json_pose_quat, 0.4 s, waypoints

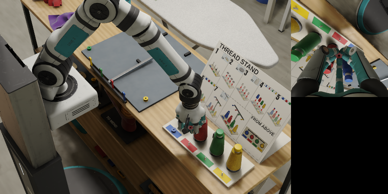R 408 -350 961, 10 1 -99, 27 96 4, 14, tips 0 -16 146, 14 -5 146, 10 10 145, -9 13 146, -16 -5 146. Base. Camera -344 -1069 2259, 41 54 -74, 80 -61 0
{"arm": {"position": [0.408, -0.350, 0.961], "rotation": [0.049, 0.135, 0.990, 0.013], "gripper": 0.014, "thumb": [0.000, -0.016, 0.146], "index": [0.014, -0.005, 0.146], "middle": [0.010, 0.010, 0.145], "ring": [-0.009, 0.013, 0.146], "little": [-0.016, -0.005, 0.146]}, "base": [0.000, 0.000, 0.000]}

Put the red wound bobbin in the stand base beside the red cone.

{"arm": {"position": [0.405, -0.356, 0.907], "rotation": [0.052, 0.136, 0.989, 0.010], "gripper": 0.000, "thumb": [0.000, -0.008, 0.142], "index": [0.005, -0.002, 0.142], "middle": [0.003, 0.002, 0.139], "ring": [-0.003, 0.005, 0.140], "little": [-0.005, -0.003, 0.140]}}
